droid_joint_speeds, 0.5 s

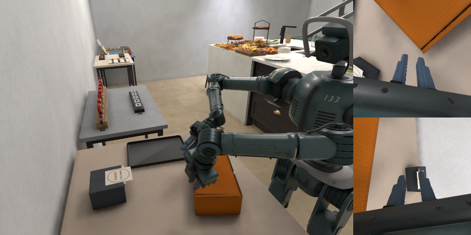R joints 86 53 -102 115 9 -43 -3, 582 -147 161, 88 31 -36, 35 9 93, 25. L joints 97 6 -104 42 -60 73 39, 624 16 147, 4 -34 -94, -11 93 -35, 18. Torso joints 502. Base. Camera 878 512 657, -33 -84 -44, -92 38 -3

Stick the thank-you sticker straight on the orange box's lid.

[-0.53, -0.20, 0.52, -1.02, -0.76, 0.91, 0.29, 0.77, 0.00, 0.00, 0.00, 0.00, 0.00, 0.00, 0.00, 0.83, -0.001, 0.000, 0.000, 0.000]
